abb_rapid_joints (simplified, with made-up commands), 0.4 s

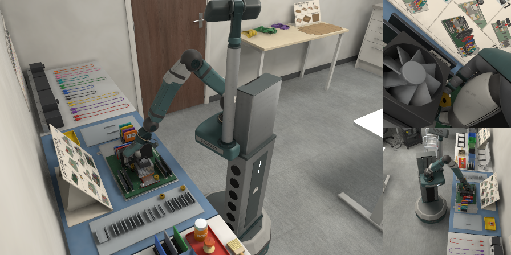R joints -67 33 116 -7 0, 259 506 52, 0 0 -100, 39 92 1, 9, tips 15 30 124, 16 64 125, 7 45 64. Torso joints 602. Base. Camera -748 1117 1064, 58 -59 -57, -72 -70 -1
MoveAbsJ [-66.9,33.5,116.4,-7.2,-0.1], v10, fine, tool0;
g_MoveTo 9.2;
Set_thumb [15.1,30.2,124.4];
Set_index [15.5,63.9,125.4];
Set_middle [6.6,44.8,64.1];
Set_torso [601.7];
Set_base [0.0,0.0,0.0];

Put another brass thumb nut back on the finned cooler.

MoveAbsJ [-67.0,33.7,116.3,-7.2,0.0], v10, fine, tool0;
g_MoveTo 14.4;
Set_thumb [15.1,25.9,124.4];
Set_index [15.2,68.9,125.8];
Set_middle [6.6,44.8,64.0];
